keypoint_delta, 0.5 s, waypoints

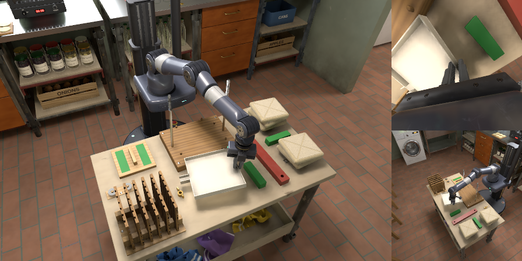R 188 962 774, -6 100 0, 99 6 -9, 12. Base. Camera 1055, 1 70 71, 100 -1 0

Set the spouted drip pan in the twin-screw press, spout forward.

R465498492516501518484500499 B500500500
